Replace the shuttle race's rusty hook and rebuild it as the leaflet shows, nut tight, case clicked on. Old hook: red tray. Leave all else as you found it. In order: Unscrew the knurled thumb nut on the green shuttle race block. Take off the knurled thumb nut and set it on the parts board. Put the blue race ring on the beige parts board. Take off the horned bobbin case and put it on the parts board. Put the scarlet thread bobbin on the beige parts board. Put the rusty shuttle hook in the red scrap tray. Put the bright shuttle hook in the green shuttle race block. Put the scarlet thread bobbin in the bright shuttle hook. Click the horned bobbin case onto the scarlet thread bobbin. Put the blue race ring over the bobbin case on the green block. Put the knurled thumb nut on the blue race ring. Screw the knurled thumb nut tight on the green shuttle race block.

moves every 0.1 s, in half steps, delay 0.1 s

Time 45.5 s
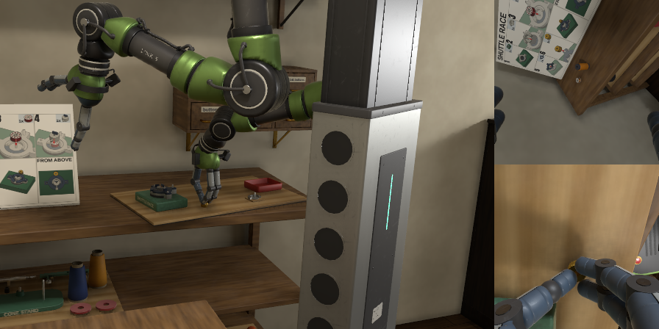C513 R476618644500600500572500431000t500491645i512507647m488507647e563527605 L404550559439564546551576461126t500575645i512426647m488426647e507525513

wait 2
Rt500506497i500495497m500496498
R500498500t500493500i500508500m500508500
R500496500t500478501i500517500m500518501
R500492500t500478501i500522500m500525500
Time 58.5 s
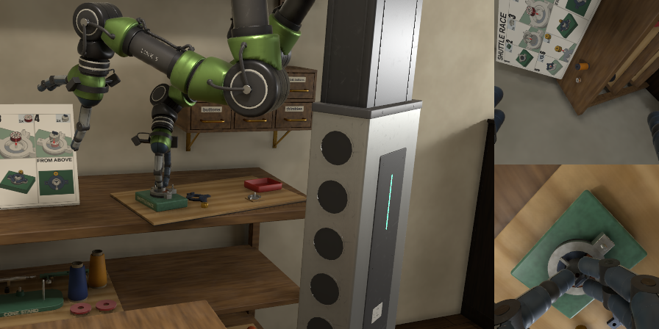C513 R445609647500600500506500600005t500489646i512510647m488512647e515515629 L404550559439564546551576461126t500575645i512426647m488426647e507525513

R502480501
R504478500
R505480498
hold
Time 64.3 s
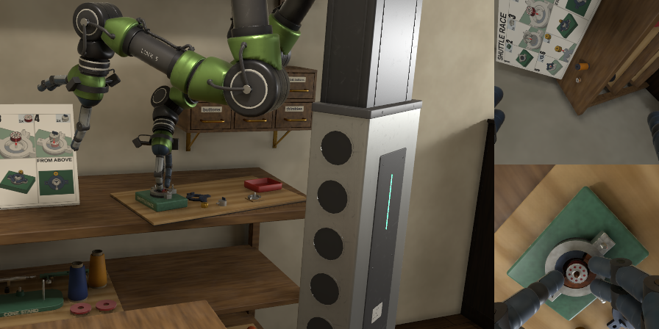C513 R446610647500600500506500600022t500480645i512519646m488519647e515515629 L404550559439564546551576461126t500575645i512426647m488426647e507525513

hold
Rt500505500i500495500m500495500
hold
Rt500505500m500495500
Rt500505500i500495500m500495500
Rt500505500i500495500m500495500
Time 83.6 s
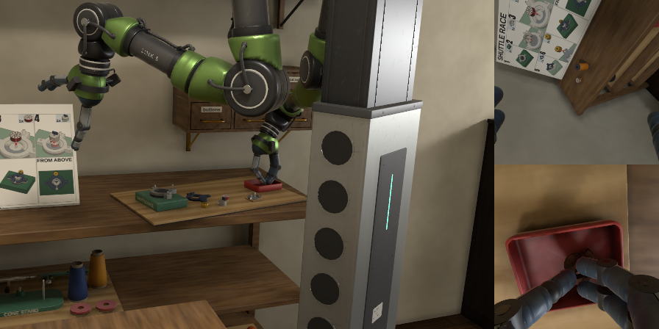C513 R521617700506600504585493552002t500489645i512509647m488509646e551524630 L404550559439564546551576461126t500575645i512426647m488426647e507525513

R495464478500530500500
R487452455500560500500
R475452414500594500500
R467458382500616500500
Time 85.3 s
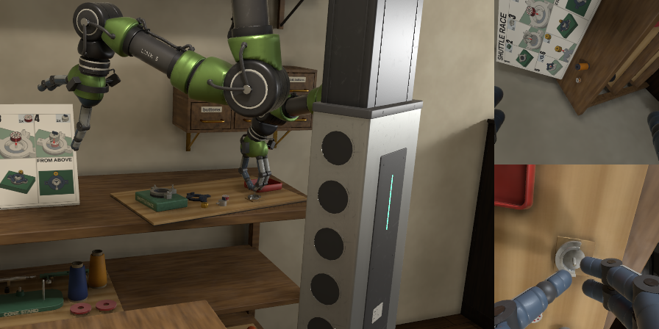C513 R511614667506600495575493435007t500487645i512512647m488512646e567525592 L404550559439564546551577461126t500575645i512426647m488426647e507525513

R501522498500498500500t500500501i500499500
R501512498t500499501i500501501
Rt500499500i500501500
hold
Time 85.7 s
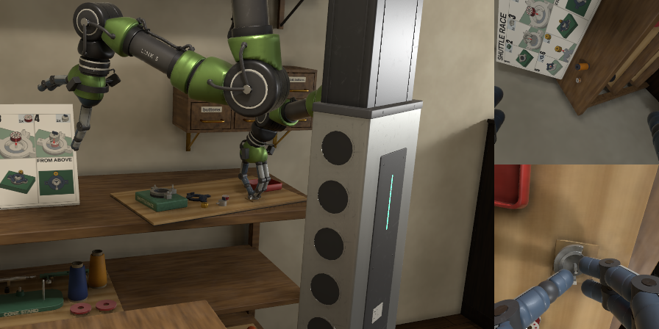C513 R511618667506600495576493435005t500489646i512511647m488511646e566526593 L404550559439564546551576461126t500575645i512426647m488426647e507525513

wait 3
R503500499
R504500500
hold
Rt500499501
hold
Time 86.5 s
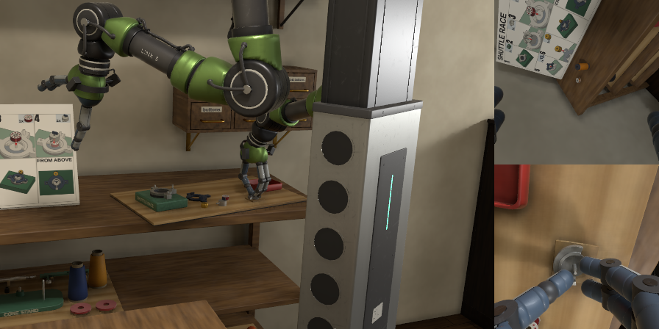C513 R512618667506600495576493435005t500488645i512511647m488511646e566526593 L404550559439564546551576461126t500575645i512426647m488426647e507525513

hold
Rt500505500i500495500m500496500
hold
Rt500505500i500495500m500496500
Rt500503500i500496500m500495500
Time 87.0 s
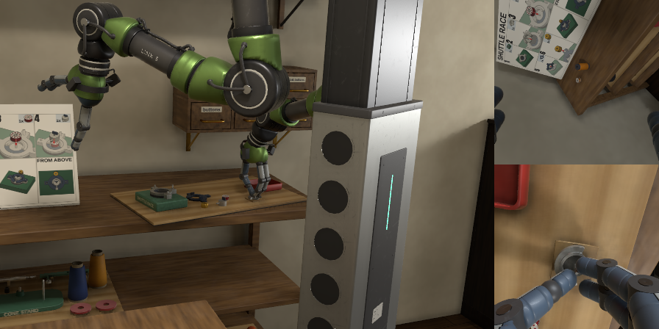C513 R512618667506600495576493435000t500492645i512508647m488508646e566526593 L404550559439564546551576461126t500575645i512426647m488426647e507525513

Rt500502499i500498499m500499500
Rt500503498i500497498m500499499
Rt500505498i500495498m500498499
hold
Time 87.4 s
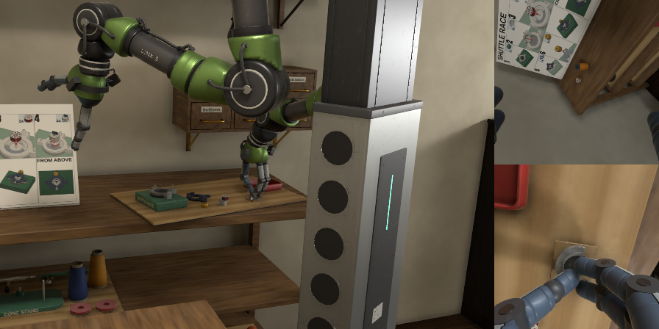C513 R512618667506600495576493435000t500494645i512507647m488506646e566526593 L404550559439564546551576461126t500575645i512426647m488426647e507526513

Rt500503500
R500498500t500503499i500496499m500499500
hold
R500496500
hold
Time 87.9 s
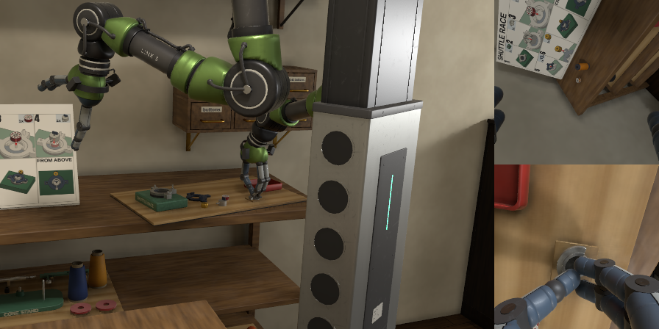C513 R512618667506600495576493435000t500495645i512507647m488505646e566526593 L404550559439564546551576461126t500575645i512426647m488426647e507525513

R501492498
R501490498
R501486498
R503488499
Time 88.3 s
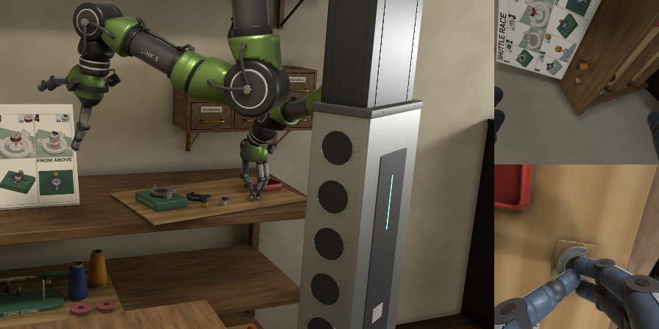C513 R512617667506600496576493435000t500495645i512507647m488505646e566526593 L404550559439564546551576461126t500575645i512426647m488426647e507525513

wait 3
R500498500
hold
R498496499500496500500
R489490495500470500500
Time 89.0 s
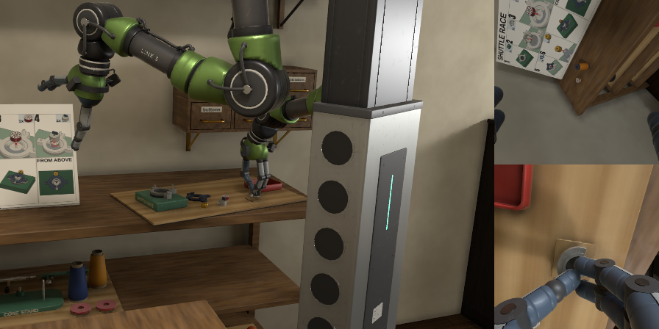C513 R512616667506600495576493435000t500495645i512507647m488505646e566526592 L404550559439564546551576461126t500575645i512426647m488426647e507525513

R477484492500440500500
R462474487500406500500
R448468483499382502500
R436464480499368502500
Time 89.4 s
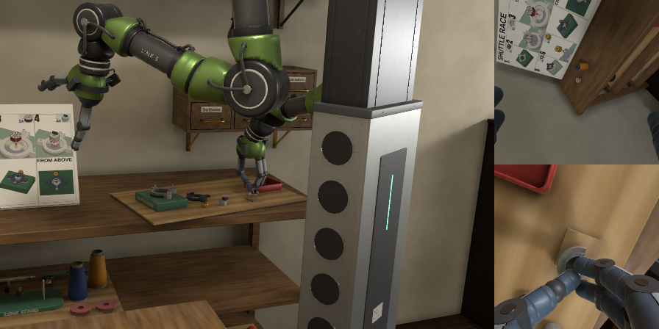C513 R509614666508600497590492457000t500495645i512507647m488505646e565526593 L404550559439564546551577461126t500575645i512426647m488426647e507525513

R430464480498364504500
R428466479497362501500
R430468480497362501500
R431470478497362501500
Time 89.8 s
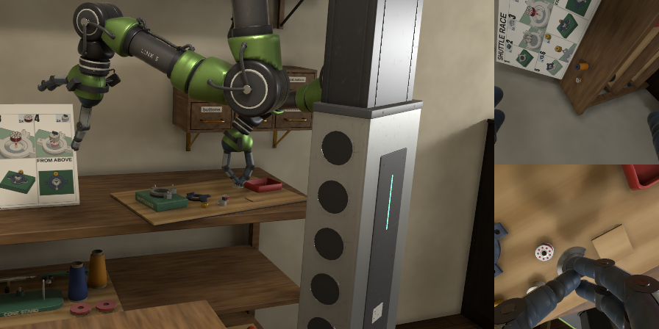C513 R498608663507600503595492530000t500495645i512507647m488505646e561527601 L404550559439564546551576461126t500575645i512426647m488426647e507525513

R431472478497362501500
R429474477498364499500
R429474477498364499500
R429476477501364498500
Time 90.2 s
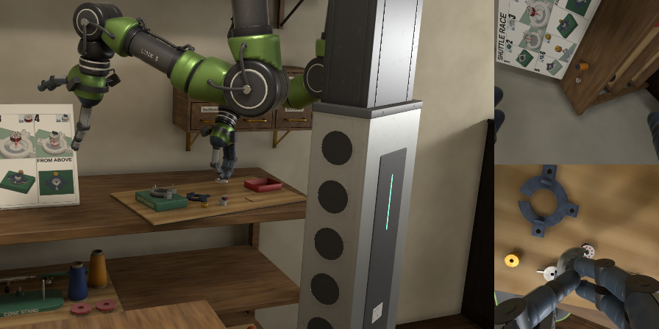C513 R487604660503600507547492588000t500495645i512507647m488505646e552527611 L404550559439564546551576461126t500575645i512426647m488426647e507525513

R430478475507362499500
R430482475516362503500
R430484475523364508500
R430486475520364513500
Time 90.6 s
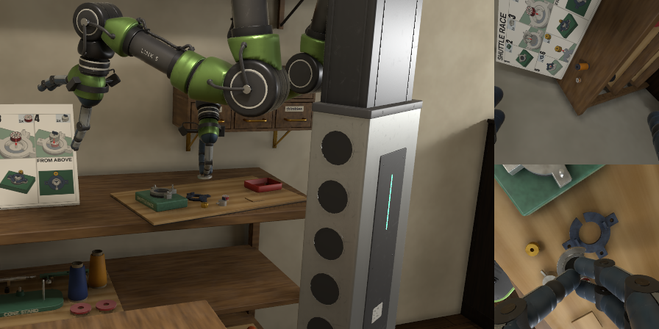C513 R475600657496599511472488595000t500495645i512507647m488505646e541525618 L404550559439564546551576461126t500575645i512426647m488426647e507525513

R429490477514364513500
R427494476504364502500
R427500478497364488500
R424506479495364476500
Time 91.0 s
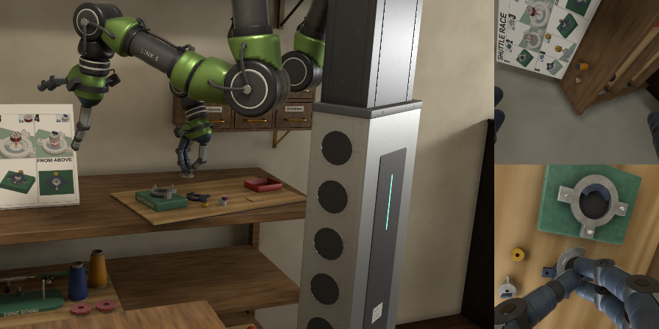C513 R463599653480597511415477548000t500495645i512507647m488505646e535524618 L404550559439564546551577461126t500575645i512426647m488426647e507525513

R426514480499364469500
R434520481502362477500
R445526482504366486500
R461528485502380495500
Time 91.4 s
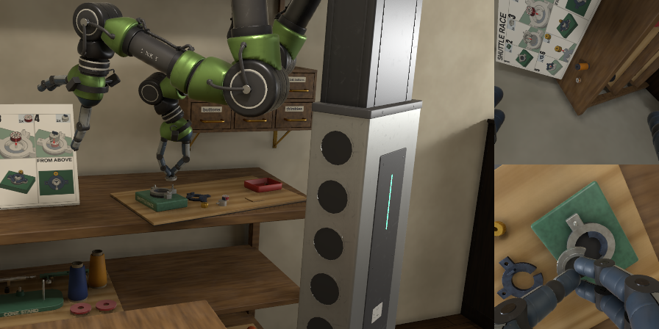C513 R450601650491600498404491475000t500495645i512507647m488505646e516517620 L404550559439565546551576461126t500575645i512426647m488426647e507525513

R474526489501400498500
R487516494500436500500
hold
R500504500501488503500
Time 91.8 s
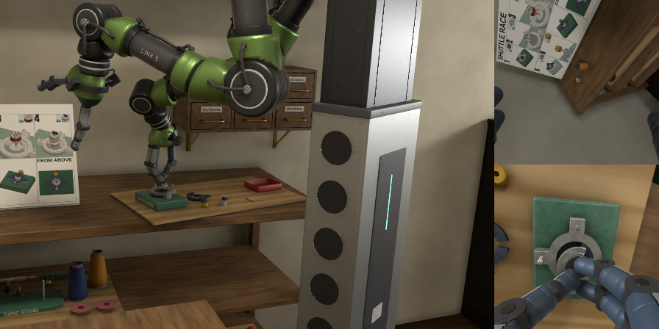C513 R444605648496600494435493425000t500495645i512507647m488505646e513516618 L404550559439564546551577461126t500575645i512426647m488426647e507525513

hold
R501500498
hold
R503500499497502501500
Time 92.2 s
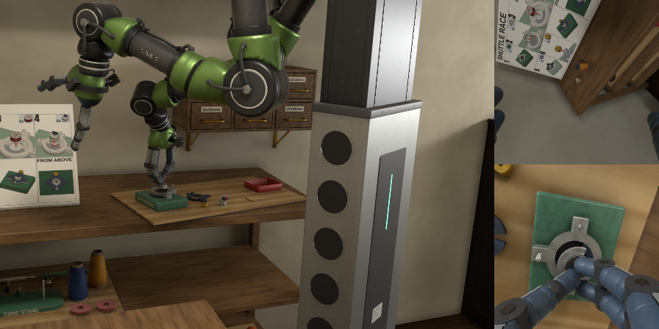C513 R444606648496600494439493421000t500495645i512507647m488505646e513516618 L404550559439564546551576461126t500575645i512426647m488426647e507525513

R506506501493504501500
R507510503486504507500
R509512504482502516500
R509512504483500519500
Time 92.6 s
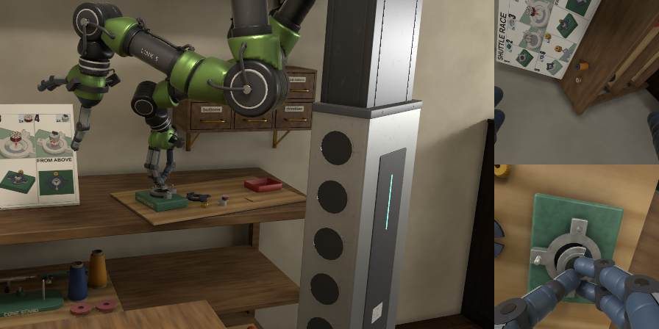C513 R444607648495599491438490422000t500495645i512507647m488505646e514516618 L404550559439564546551576461126t500575645i512426647m488426647e507525513

R507510503
R505506502495500506500
R504504502
R505504502
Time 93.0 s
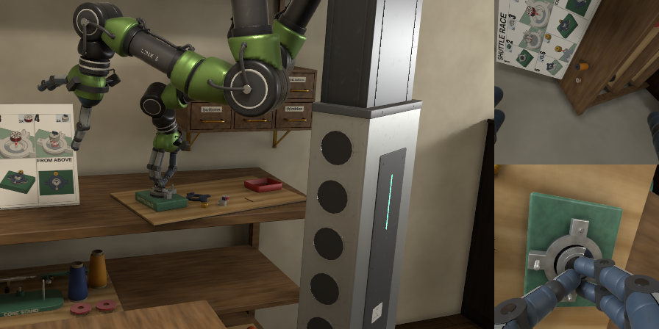C513 R445609648487598484439479424000t500495645i512507647m488505646e518518619 L404550559439564546551577461126t500575645i512426647m488426647e507525513

R507502503501500498500
R505502502505500494500
R503500499510500487500
R497500497514500484500
